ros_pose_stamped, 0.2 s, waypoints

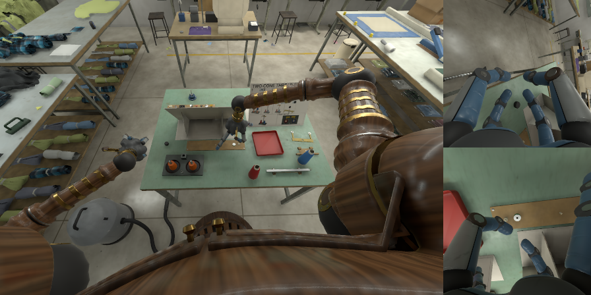R 633 -210 80, 0 0 -100, 88 47 0, 31, tips 0 -26 163, 146 0 157, 0 25 162, -146 0 157. L 661 381 137, 76 19 -62, 52 40 76, 44, tips 0 32 179, 32 0 178, 0 -32 179, -32 0 179. Base. Head -11 58. Camera 104 -13 869, 51 -10 -85, -20 -98 0
right_pose: {position: {x: 0.6330, y: -0.2096, z: 0.0797}, orientation: {x: 0.514, y: 0.858, z: 0.001, w: 0.000}}
right_gripper: {position: 0.0313}
right_thumb: {thumb_x: 0.0000, thumb_y: -0.0255, thumb_z: 0.1630}
right_index: {index_x: 0.1464, index_y: -0.0001, index_z: 0.1571}
right_middle: {middle_x: 0.0001, middle_y: 0.0253, middle_z: 0.1623}
right_ring: {ring_x: -0.1464, ring_y: 0.0001, ring_z: 0.1570}
left_pose: {position: {x: 0.6611, y: 0.3813, z: 0.1374}, orientation: {x: 0.457, y: 0.775, z: 0.305, w: 0.312}}
left_gripper: {position: 0.0441}
left_thumb: {thumb_x: 0.0000, thumb_y: 0.0319, thumb_z: 0.1787}
left_index: {index_x: 0.0320, index_y: -0.0004, index_z: 0.1784}
left_middle: {middle_x: -0.0002, middle_y: -0.0318, middle_z: 0.1785}
left_ring: {ring_x: -0.0319, ring_y: 0.0003, ring_z: 0.1786}
base: {forward: 0.0000, left: 0.0000, turn_left: 0.000}
head: {pan: -0.200, tilt: 1.020}

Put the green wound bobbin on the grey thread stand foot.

right_pose: {position: {x: 0.6321, y: -0.2092, z: 0.0759}, orientation: {x: 0.514, y: 0.858, z: 0.001, w: 0.001}}
right_gripper: {position: 0.0320}
right_index: {index_x: 0.1460, index_y: 0.0000, index_z: 0.1575}
right_middle: {middle_x: 0.0001, middle_y: 0.0257, middle_z: 0.1626}
right_ring: {ring_x: -0.1455, ring_y: 0.0001, ring_z: 0.1576}
left_pose: {position: {x: 0.6611, y: 0.3815, z: 0.1372}, orientation: {x: 0.457, y: 0.775, z: 0.305, w: 0.312}}
left_gripper: {position: 0.0444}
left_thumb: {thumb_x: 0.0000, thumb_y: 0.0317, thumb_z: 0.1787}
left_index: {index_x: 0.0321, index_y: -0.0004, index_z: 0.1784}
left_middle: {middle_x: -0.0002, middle_y: -0.0318, middle_z: 0.1786}
base: {forward: -0.0001, left: 0.0000, turn_left: 0.000}
head: {pan: -0.201, tilt: 1.020}
